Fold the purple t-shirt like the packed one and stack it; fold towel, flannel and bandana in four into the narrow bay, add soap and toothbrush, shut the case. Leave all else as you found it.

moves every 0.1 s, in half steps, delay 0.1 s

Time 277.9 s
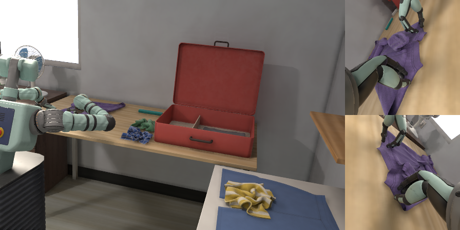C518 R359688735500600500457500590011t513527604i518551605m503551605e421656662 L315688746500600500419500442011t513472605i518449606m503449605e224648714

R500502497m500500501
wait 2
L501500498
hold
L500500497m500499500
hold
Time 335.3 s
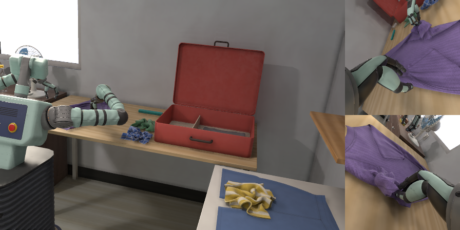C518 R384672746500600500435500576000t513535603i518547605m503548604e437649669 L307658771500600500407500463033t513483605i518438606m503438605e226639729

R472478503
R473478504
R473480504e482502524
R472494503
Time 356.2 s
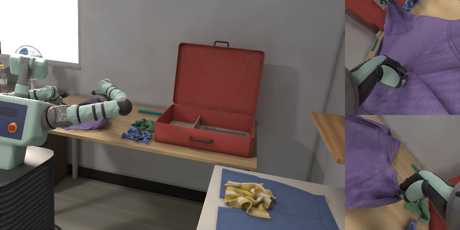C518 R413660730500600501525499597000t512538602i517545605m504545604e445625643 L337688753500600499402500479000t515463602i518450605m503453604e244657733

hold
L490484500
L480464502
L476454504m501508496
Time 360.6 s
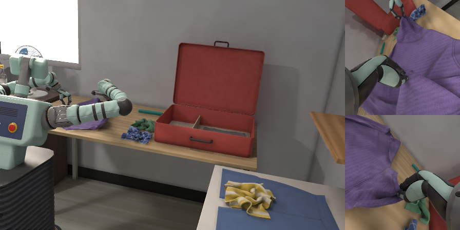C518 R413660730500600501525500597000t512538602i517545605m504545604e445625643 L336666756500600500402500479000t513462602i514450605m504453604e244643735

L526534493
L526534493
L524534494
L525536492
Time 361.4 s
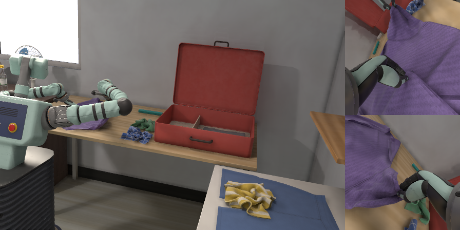C518 R413660730500600501525500597000t512538602i517545605m504545604e445625643 L348683753500600500402500479000t513462602i514450605m504453604e254653736

hold
hold
hold
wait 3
L500498497
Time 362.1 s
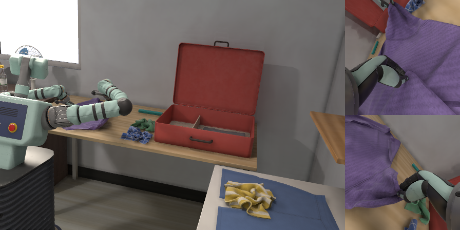C518 R413660730500600501525500597000t512538602i517545605m504545604e445625643 L349685753500600500402500479000t513462602i514450605m504453604e256654735

L509502495498500499500
L518506494
L514502496
hold
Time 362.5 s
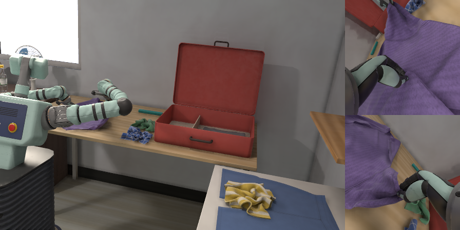C518 R413660730500600501525500597000t512538602i517545605m504545604e445625643 L352686752500600499402500479000t513462602i514450605m504453604e258655735

hold
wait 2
Lt502486493i503516494m500505497
Lt500499500i503508498m499500500
Lt499509502i502500500m499496501
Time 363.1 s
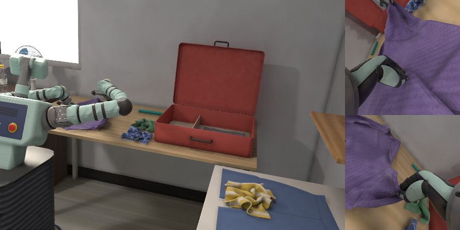C518 R413660730500600501525500597000t512538602i517545605m504545604e445625643 L352686752500600500402500479000t514462602i515450605m504453604e258655735

Lt498514502i501494500m500491501
Lt498511502i501496501m500495501
L498496496t499511501i501492500m500493500
Li500495500m500495500
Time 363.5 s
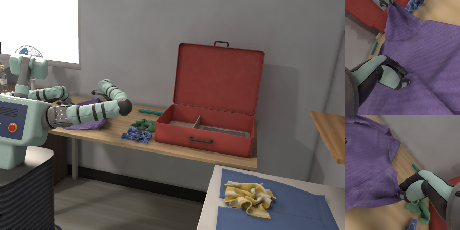C518 R413660730500600501525500597000t512538602i517545605m504545604e445625643 L352686752500600500402500479014t513473604i517447605m504447605e258655735

L497496497503500500500t500504500i500496500
hold
hold
hold
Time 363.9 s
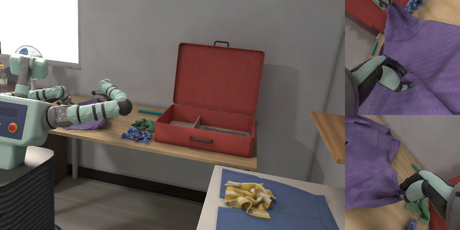C518 R413660730500600501525500597000t512538602i517545605m504545604e445625643 L352686752500600501402500479025t513479604i518442605m503442605e258655735

L498498499
L497484500t500501500i500499500m500499500
L494460501
R497496497498500499500 L494444501498498499500t500503500i500497500m500497500
L494440501
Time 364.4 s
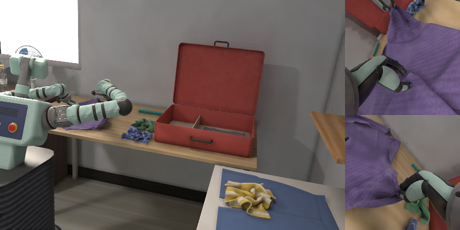C518 R413660730500600500525500597000t512538602i517545605m504545604e445625643 L352681752500600501402500479026t512480604i518441605m503441605e258653736

R492490501 L482448503499496502500
R483480504 L458462507499492502500
R475474508500498500500 L441472508500488500500
R474472510 L437474510500488500500
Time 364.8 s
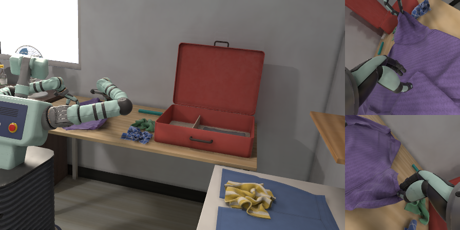C518 R411657731500600500525500597000t512538602i517545605m504545604e445625645 L346671754500600500404500474031t512482604i518439605m503439605e255646736

R475472508 L438474509500488500500t500501500i500499500
R475474508501498498500 L438474509500486500500
R475474508 L440474510499486502500m500499500
R475472508500498500500 L440476510499486502500
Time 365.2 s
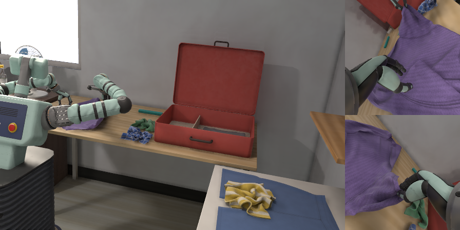C518 R406652733500600500524500597000t512538602i517545605m504545604e444625651 L333666756500600500407501464032t512483604i518438605m503439605e242642735

R475472508 L438476509500486500500
R475472508500498500500 L438474509500486500500e456492484
R470474509500496500500 L440478510499486502500
R464480512500496500500 L436488512499482502500
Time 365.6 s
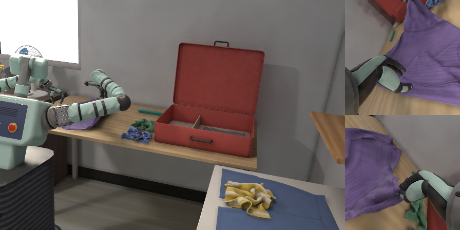C518 R400647735500600500522500598000t512538602i517545605m504545604e442624657 L319661758500600500411501454033t512483604i518438605m503438605e231639731

R459484515500496500500 L434494513500480500500
R456482515501494498500 L434496513500480500500
R457482514503494500500 L433496512500480500500
R457482514502494501500 L433494512499480502500
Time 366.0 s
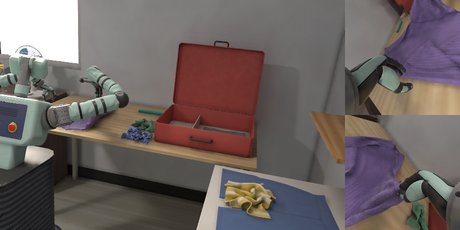C518 R391643739501600500518500598000t512538602i517545605m504545604e438623665 L305661762501600500419501441033t512483604i518438605m503438605e220637726

R457482514500494500500 L434494513499480502500
R457482514500496500500 L434494513500478500500
R457484514500496500500 L434494513500478500500
R457484514502494501500e472502540 L434496513500480503500
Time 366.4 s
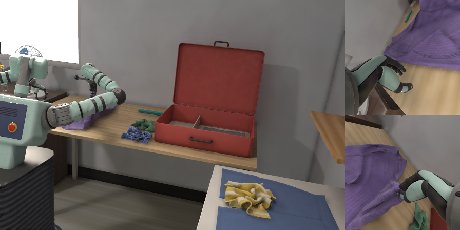C518 R382640743500600499515500599000t512538602i517545605m504545604e433621673 L290660765501600500430500429033t512483604i518438605m503438605e209633718

R467486509e479508532 L450496508502484501500
Re489506517 L477496502
R498494499
R503498497500498500500
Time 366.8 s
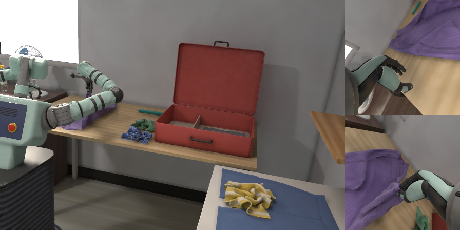C518 R376638745500600500512500599000t512538602i517545605m504545604e429621678 L281660767501600500437500423033t512483604i518438605m503438605e204631712

hold
R500496497
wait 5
R500496497
hold
hold
R490500500
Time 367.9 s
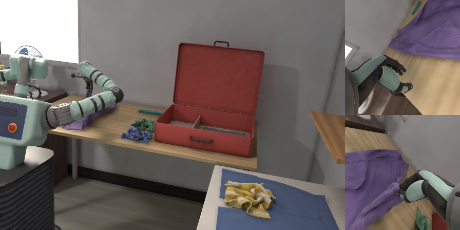C518 R376638745500600500511500599000t512538602i517545605m504545604e429621678 L282660767500600500436500423033t512483604i518438605m503438605e204631712

R476504504500496500500
R468506507500494500500
R465508508500494500500
R465508508502494501500
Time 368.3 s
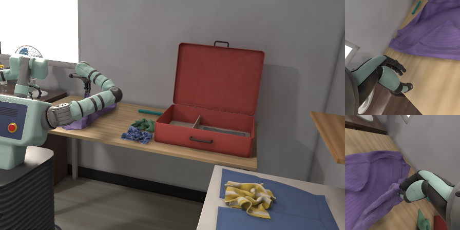C518 R372640746500600500509500600000t512538602i517545605m504545604e427621681 L282660767500600500436500423033t512483604i518438605m503438605e204631712

R465508508502494501500
R465516508500494500500
R465524508500494500500
R466528506502494501500
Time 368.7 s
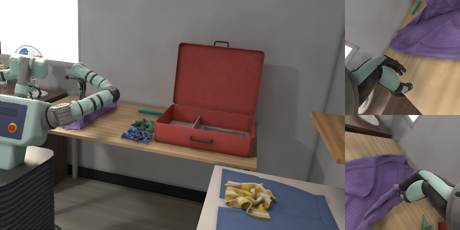C518 R364643748500600500505500600000t512538602i517545605m504545604e423622686 L282660767500600500436500423033t512483604i518438605m503438605e204631712

R466526506502494501500
R466526506500494500500
R465528508500494500500
R467530509
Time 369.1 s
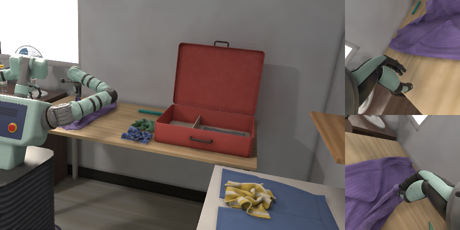C518 R356649750500600500500500600000t512538602i517545605m504545604e418626690 L282660767500600500436500423033t512483604i518438605m503438605e204631712

R468528507502496501500
R466528506502494501500
R466528506500494500500
R467530509500494500500
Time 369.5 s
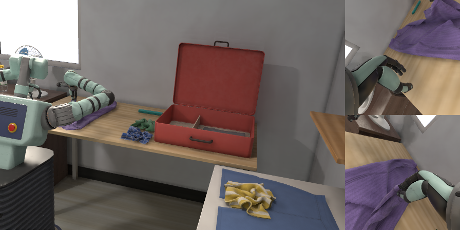C518 R349657753500600500496500600000t512538602i517545605m504545604e414630695 L282660767500600500436500423033t512483604i518438605m503438605e204631712

R467534509502494501500
R466536506502494501500i499482491
R466536506500494500500 L503496497
R465534508500492500500
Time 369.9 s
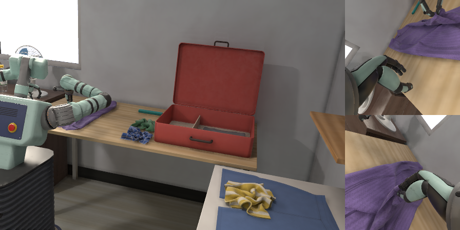C518 R341665755500600500492500600000t512538602i517545605m504545604e409636698 L281660767500600500436500423033t512483604i518438605m503438605e204631712

R465534508502492501500
R466536506502494501500
R468536507502494501500
R465536508502494501500
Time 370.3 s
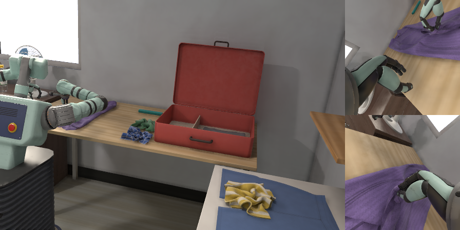C518 R333673757500600500487500599000t512538602i518545605m504545604e403642701 L282660767500600500436500423033t512483604i518438605m503438605e204631712

R465534508500494500500
R476522504
R493508499502498501500
hold
